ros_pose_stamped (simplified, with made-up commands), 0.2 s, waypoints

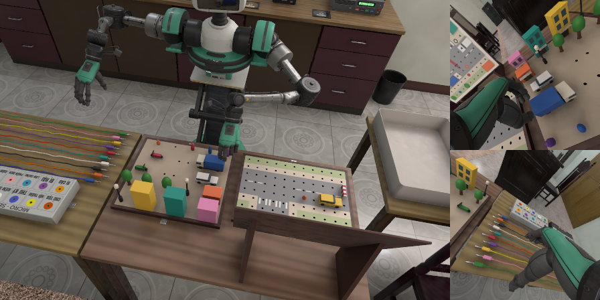R 460 -422 1023, 1 0 -100, 98 -17 1, 96, tips 15 -12 123, 21 106 124, 4 106 125, -13 107 122, -28 104 102. L 543 141 911, 0 0 -100, -100 -3 0, 25, tips 15 -27 124, 24 -67 125, 6 -67 126, -10 -40 66, -22 -39 59. Base. Camera 1331 264 1790, -67 -10 -73, -21 98 5
right_pose: {position: {x: 0.4600, y: -0.4220, z: 1.0234}, orientation: {x: 0.766, y: 0.643, z: 0.003, w: 0.005}}
right_gripper: {position: 0.0960}
right_thumb: {thumb_x: 0.0150, thumb_y: -0.0121, thumb_z: 0.1231}
right_index: {index_x: 0.0211, index_y: 0.1057, index_z: 0.1242}
right_middle: {middle_x: 0.0040, middle_y: 0.1064, middle_z: 0.1253}
right_ring: {ring_x: -0.0125, ring_y: 0.1067, ring_z: 0.1216}
right_little: {little_x: -0.0281, little_y: 0.1044, little_z: 0.1022}
left_pose: {position: {x: 0.5426, y: 0.1409, z: 0.9111}, orientation: {x: -0.719, y: 0.695, z: -0.001, w: 0.003}}
left_gripper: {position: 0.0254}
left_thumb: {thumb_x: 0.0148, thumb_y: -0.0266, thumb_z: 0.1245}
left_index: {index_x: 0.0236, index_y: -0.0671, index_z: 0.1252}
left_middle: {middle_x: 0.0062, middle_y: -0.0669, middle_z: 0.1255}
left_ring: {ring_x: -0.0097, ring_y: -0.0402, ring_z: 0.0658}
left_little: {little_x: -0.0215, little_y: -0.0388, little_z: 0.0595}
base: {forward: 0.0000, left: 0.0000, turn_left: 0.000}

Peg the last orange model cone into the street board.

right_pose: {position: {x: 0.4600, y: -0.4221, z: 1.0236}, orientation: {x: 0.766, y: 0.643, z: 0.003, w: 0.005}}
right_thumb: {thumb_x: 0.0149, thumb_y: -0.0120, thumb_z: 0.1231}
right_index: {index_x: 0.0211, index_y: 0.1056, index_z: 0.1243}
right_ring: {ring_x: -0.0126, ring_y: 0.1067, ring_z: 0.1216}
right_little: {little_x: -0.0282, little_y: 0.1043, little_z: 0.1022}
left_pose: {position: {x: 0.5311, y: 0.0852, z: 0.9098}, orientation: {x: -0.718, y: 0.696, z: -0.001, w: 0.002}}
left_gripper: {position: 0.0253}
left_thumb: {thumb_x: 0.0154, thumb_y: -0.0270, thumb_z: 0.1248}
left_index: {index_x: 0.0235, index_y: -0.0672, index_z: 0.1251}
left_middle: {middle_x: 0.0063, middle_y: -0.0669, middle_z: 0.1256}
left_little: {little_x: -0.0214, little_y: -0.0388, little_z: 0.0596}
